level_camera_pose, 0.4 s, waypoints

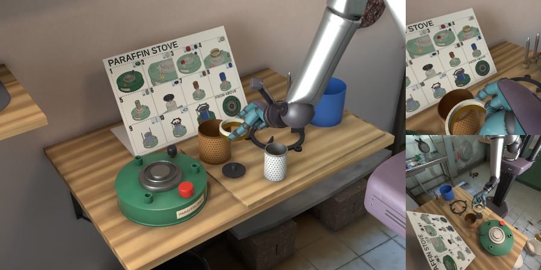R 58 713 1097, -70 69 17, 23 0 97, 49, tips 15 4 125, 16 91 126, 6 45 63, -10 42 56, -22 42 51. Base. Camera 868, -2 56 83, 100 4 0
R514678524430569517523500597049t500500500i500500500m500500500r500500500l500500500 B500500500

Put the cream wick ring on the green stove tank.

R487678512428569503504500600034t501514500i501486501r500501499l501499501
